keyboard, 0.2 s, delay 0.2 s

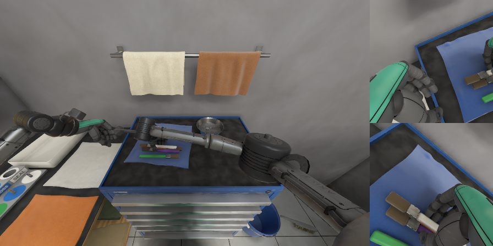R -134 444 397, 0 100 1, 5 -1 100, 23, tips 15 25 125, 21 63 126, 4 62 125, -12 61 122, -27 65 109. L -306 368 359, 34 94 0, -1 1 -100, 26, tips 15 -26 124, 21 -67 126, 4 -67 126, -12 -68 122, -28 -69 109. Base. Head 0 36. Camera 579, 0 61 79, 100 0 0

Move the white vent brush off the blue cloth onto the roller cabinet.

R> x10 thumb 1 8 -2 index 0 -6 -1 middle 0 3 -1 ring 0 2 0 little 0 -1 0 L> x1
